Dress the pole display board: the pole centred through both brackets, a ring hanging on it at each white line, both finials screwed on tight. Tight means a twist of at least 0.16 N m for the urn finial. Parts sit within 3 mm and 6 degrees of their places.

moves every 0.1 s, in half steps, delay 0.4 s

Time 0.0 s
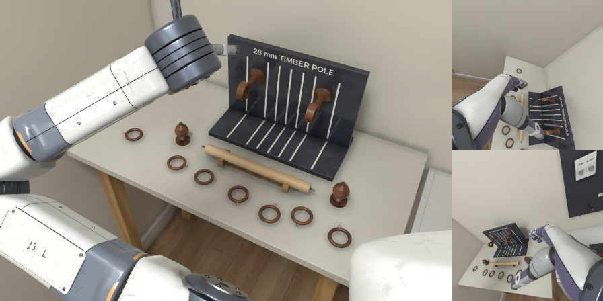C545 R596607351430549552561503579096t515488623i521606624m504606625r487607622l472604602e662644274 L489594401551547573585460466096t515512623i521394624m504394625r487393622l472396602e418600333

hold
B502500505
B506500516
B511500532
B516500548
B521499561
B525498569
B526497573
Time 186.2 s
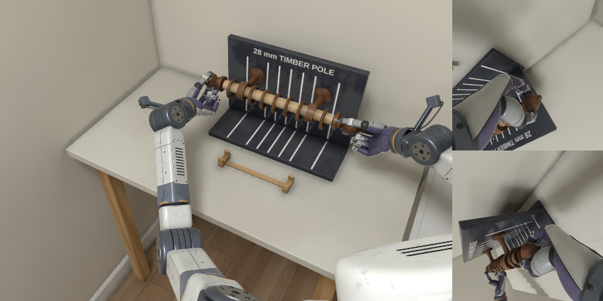C545 R572670443413501550522591536020t515529624i523564625m506566624r490541559l479540553e645661338 L486670490544451576475413458034t514477624i524428626m507428625r490460559l479461554e476703367

Rt502517495i499494498m500493498r500502499 Lt503479495i499510498m500508498r500499499l500499499
Ri499493498 Lt503477494i498511498m500509497r500499499l500499499
Rt502516495 Lt503479495
Rt501509498i499496499m500496499 Lt502488498i499506499m500505499
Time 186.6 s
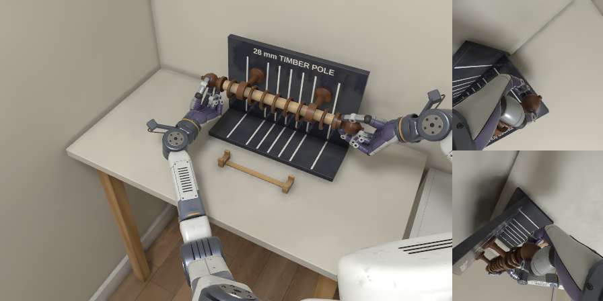C545 R572670443413501549508599512022t514528624i524565625m506566624r490542556l478541551e642660340 L486671490534428560464431437035t514478624i524428625m506429625r490458557l478460552e484706367

Rt500501500i500499500m500499500r500499500 Lt500499500i500501500m500501500
Rt500498500i500502500m500502500 Lt500502500i500498500m500498500r500501501l500501501
R498500501503500501500t500497500i500503500m500504500 L501500502498500501500t500503500i500496500m500496500
R498500501513500495500i500503500 L500498500486502508500
R500502500535500481500 L498492497465502519500
R500502500554500470500m500500501 L494488494446502530500
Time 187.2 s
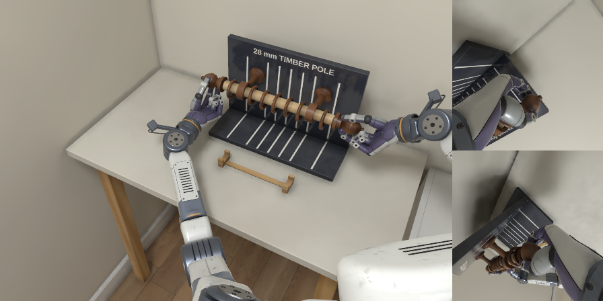C545 R572670443413500549507599512024t514527624i524565625m506566624r490542556l478542551e642660340 L486671490534428560464431437037t514480625i524427626m506428625r490458556l478459551e484706367

R502500499570500461500t500499500m500499500r500499502l500499502 L496484493430500539500
R502500499579500456500t500499500m500499500 L497482495421500544500r500500503l501501503
R502500499584500453500i500501500r500498503l500499503 L497482499416498547500r500501503
R499502498583500456500m500501500r500499505l501499504e504570475 L497484502416498547500i500501500l501502504
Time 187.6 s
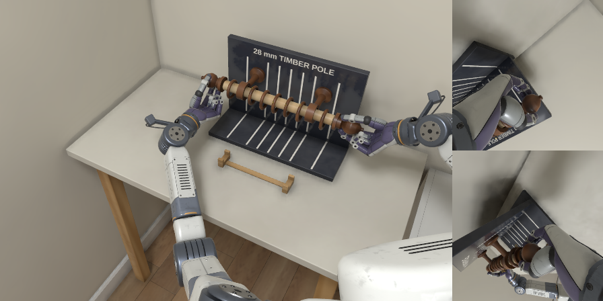C545 R572670443413500549518593532029t514525624i524568625m506570625r490542556l478542551e645662338 L486671490542446573472416454043t514482624i524424626m506424625r490458557l478459552e475703367

R499500498573500462500r500501504l501499504 L495486503425498542500r500501505l500501505e531362577
R500502500560500469500r500500503l501499504 L497486502439500534500l500500504e554374568
R501498502553502473500i500501500r499500503 L504490503447502527500r500500504
R501500502545502477500t501499500r500499503l500500502 L508490502454502523500t501500500l501500502
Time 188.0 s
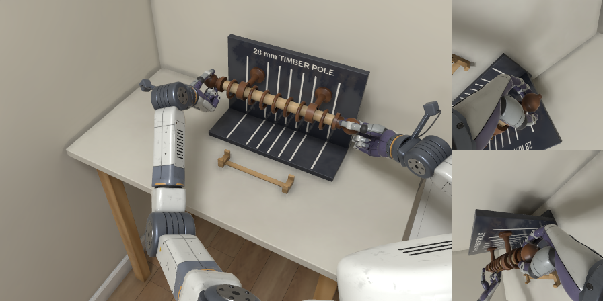C545 R572670443413500549542553574030t514524624i524569625m506569625r491540560l478540554e649669333 L486670490550506587503400505042t514482624i524424626m506424625r490459560l479461555e467681378

R501500502528502484500r500500502l500500502 L505494502470500516500r500500502
Ri500500501m501500501r500500502
hold
hold
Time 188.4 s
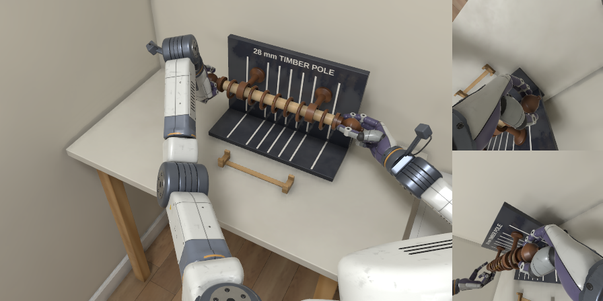C545 R572670442413500549548516586031t514524624i524570625m506570625r490540563l479539558e647679331 L485670490545544578521410539042t514482624i524425626m506424625r490460564l478461559e474663388

Rt500501500i500498500m500499500 Lt500499500i500502500m500501500
R503502501t500504500i500495500m500495500 Lt500495500i500506500m500505500
R503502501495500503500 L503502501505500497500
R500502500479500512500t500504500 L502506499521500488500t500499500i499501500m500501500
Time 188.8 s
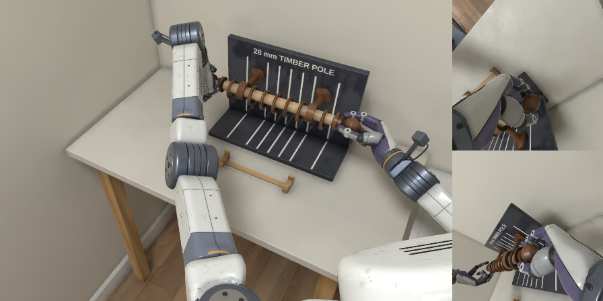C545 R572670443413500549549507587032t515523624i524570626m507570626r490540566l479539560e644684329 L486669490542553574525415546042t515482624i524425626m506424625r490460566l479461560e480652391

R500500500463500520500t500507499i500496499m500497499 L499510498538500479500t501486497i499507498m500505498r500500499l500499498
R500498500453500526500t502520494i499490497m499491496r500500497l500500498 L498510497549500473500t502473492i498514496m500511496r500500497l500500497
R498498501442500532500t504529490i498486495m499487494l501500497e521422521 L498510497558502468500t503468489i498517495m500513495l501500497
R500500500430500539500t503523492i498488496m499490496r500500497 L501514497570502461500t503472491i498515496r500500497l501500497
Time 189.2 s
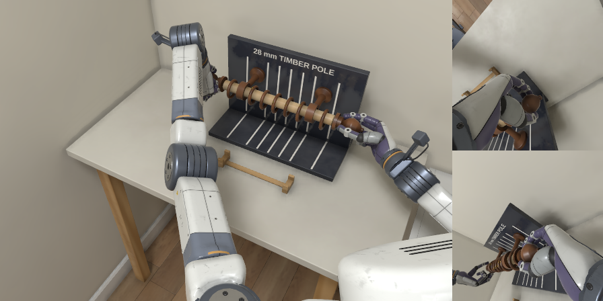C545 R572670443413500549549513586026t515525624i524566626m507566626r490540566l479539560e645683330 L486669490544548576523412542038t515480625i524427626m506427625r490460566l479461560e478657390

R501500502420498542500t502514496i498493498m500494498r500500497l501501497 L502516499579502454500i498516496m499513496r500500497
R501500502416498547500t502515496m500493498r500500497 L503518501585500451500t503475492l500500498
R500500500416498547500t503516495r500500497l500500498 L504518503584500453500t502477493i498514497m499511497r499500497l500500498
R498500501423498543500t503517495r500500497l500500498 L505518504577498457500t503479495i498513498m500510498l500500498
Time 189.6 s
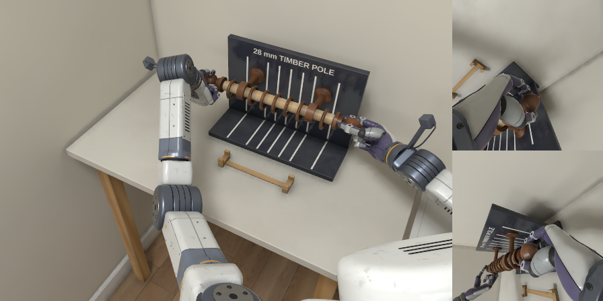C545 R572670443413499550542554573021t515528624i524563625m506565625r490540563l479539557e649670333 L486670490550506586503400505033t515476624i524428625m507428624r491460563l479461557e469682379

R498500501434496537500t503516496l500500498 L504516507567498460500t503482496i498511498m500508498r500499497l500499498
R498498501457498526500t502515496r500501498l500501498 L503514505544498473500t503484496i498510498m500507498l500499498
R498500501482498512500t502513496i499494498m500495498r500501498l500501498 Lt503486497i499508498m500505498r500499498
Rt501510498i499496499m500496499 Lt503488498i499506499m500504499r499499499l500499499
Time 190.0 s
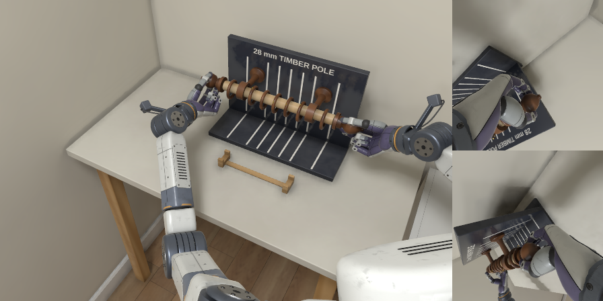C545 R572670443413501550518594530021t515528624i523564625m506565625r490540559l479540554e645662338 L486670490542445572472416453033t514477624i524428625m506429625r490460559l479461554e477703367

Rr499501499l500501499 Lr499499499l500499499
Rt502511497i499495498l500501499 L501504502i499507499r500499499
Rr499502499 Lr500499499l500499499
R497500499i499495499
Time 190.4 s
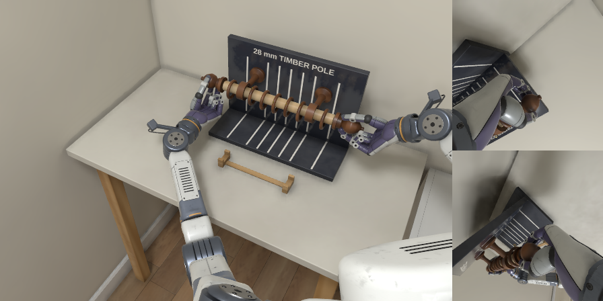C545 R572670443413500549507599512022t515528624i524564625m506565625r490541557l478541552e641661340 L486671490534428560464431437034t515478624i524428626m506429625r490459557l479460552e485705367

Rt501512497i499494499m500495498
R497500499t501514496i499493498m500494498 Lt502489498i499506499m500504499r500499500
Lt502490498
Ri499493498 Lm500503499
Lt503490498
hold
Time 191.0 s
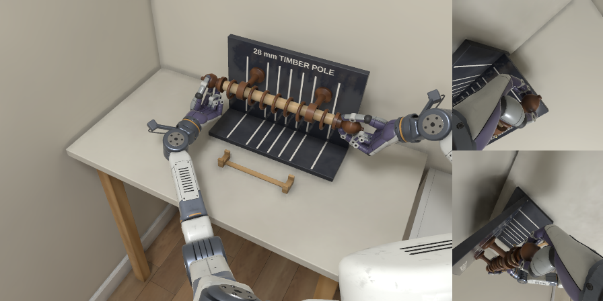C545 R572670443413500549507599512022t515527624i524564625m506565625r490543556l478542551e641661340 L486671490534428560464431437036t515479625i524428626m506428625r490457556l478458551e485705367

Rt500508498i499496499m500497499 Lt501494499i499503499m500502499
Rt500501500i500499500m500499500 Lt500499500i500501500m500501500
Rt500498500i500502500m500502500 Lt500502500i500498500m500498500
R497500499503500501500t500497500i500503500m500503500 L501502502498500501500t500504500i500496500m500496500
R498500501514500492500 L500500500486502508500i500496500m500496500
R498500501535500481500e524498486 L500492496465502519500m500498500
R500500500554500470500t500501500 L498486492446502530500i500498500
R501500497571502463500t500501500m500501500 L498484492431500541500i500500499r500502503l500502504
R502502499580502455500r500500501l500500501 L498484497420500545500t501500500i500501500r500502506l500501503
R500500500584500453500 L498484501416500547500t501499500r500500505l501502506
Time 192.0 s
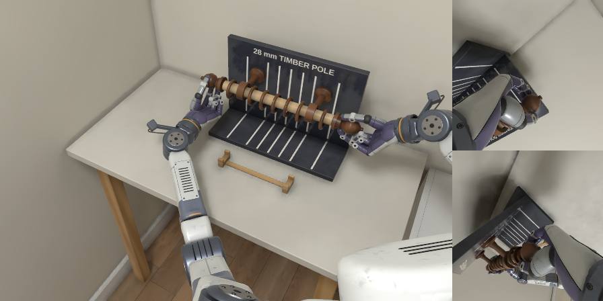C545 R572670443413500549508598515028t515525624i524567625m506568625r490543556l478542551e642661340 L486671490535430562465428440043t514482625i524424626m506425625r490457556l478458551e484705367

R499500498583498456500e504570477 L497484502416500547500r500500503l501500503
R499502498574498461500 L497484502425500542500r500500502l500500503
R502502499562502468500i500501500r500499500l501499500 L497486502437498535500r500500502l500500502e550370569
R503498501552502474500 L502490503448500529500r500500502e564378554
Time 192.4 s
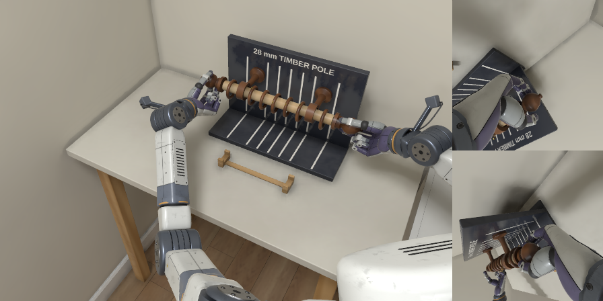C545 R572670443413500550535572560028t515525624i524568625m506569625r490543556l478542551e649664335 L487670490549481585490402484044t515483625i524424626m506424625r490459560l478460554e467689374

R501500502545502477500t500499500r500500502l501499502 L505490502455502525500r500500502
R501502502528502484500m500501500r500499502l501499502 L504492500472500516500l500500501
Ri500501500l501498502 Lr500501501
Rr500500502l500498503 L500502500498500501500r500501501
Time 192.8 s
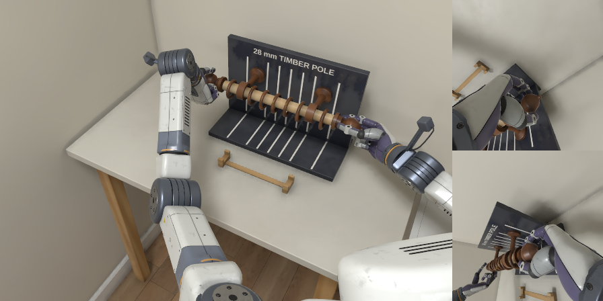C545 R572670442413500549547525585028t515525624i524568625m506569625r490542557l478541552e647679331 L485670490546535581517406531043t515482625i524424626m506424625r490459563l478460558e475663388

R498500501t500499500r500500502 Lr500501501l501501501
hold
Rr500500502l501500502
Rm500500501r500500502
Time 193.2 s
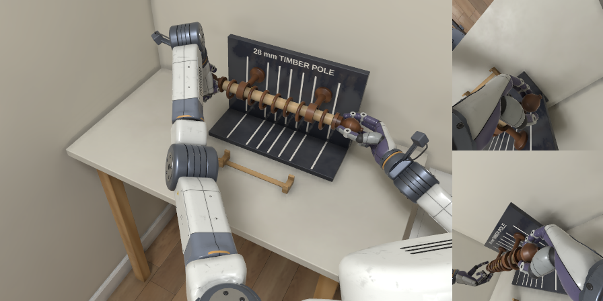C545 R572670443413500549549507587030t515524624i524569625m506570625r490541559l479540554e644684329 L486669490542552574526415546043t515482625i524424626m506424625r490459565l478460559e479653390

Ri500501501r500500502l501500502
R502500499r500500502l500500502
Rr500500502
Rr500500502
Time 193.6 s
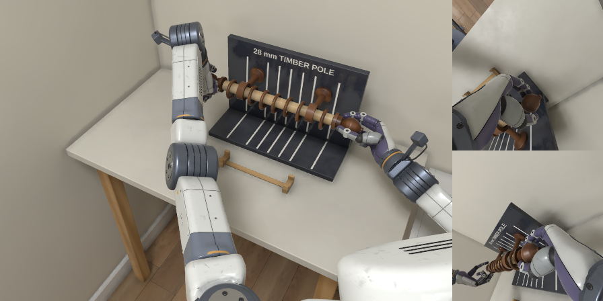C545 R572670443413500549549507587031t515524624i524570625m506570625r490541562l479539557e644684329 L486669490543553574526415546043t515482625i524424626m506424625r490460566l479461560e480652390

hold
Rr500499501
Ri500497500m500498500r500499501 Lt500498500i500503500m500501500
Rt500503501i500494500m500495500 Lt500495500i500506500m500505500
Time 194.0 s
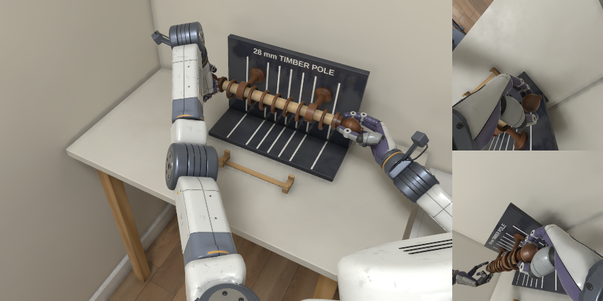C545 R572670443413500549549507587031t515524624i524571626m506570626r490541565l478539559e644684329 L486669490543553574526415546043t515482625i524424626m506424625r490460566l479461560e480652390

L503500501t500495500
R501500502488500507500t500504500 L503504501512500493500t500499500i499503499m500502500
R500500500469500517500t500507498i499495498m500496498 L502508499531500483500t501486497i499508498m500505498r500500499l500500499
R498500501455500525500t502519494i499490497m500491496r500500497l501501498 L498512497545500475500t502474492i498515496m500511496r500500497l500500497
R498500501446500530500t503524492i498488496m500489495 L498512497553500468500t503470491i498517496m500512496l501500497
R500500500435498536500t503521494i499491498m500490497r500500497l501501497 L499514498565500461500t503472491i498517496m499512496r500500497
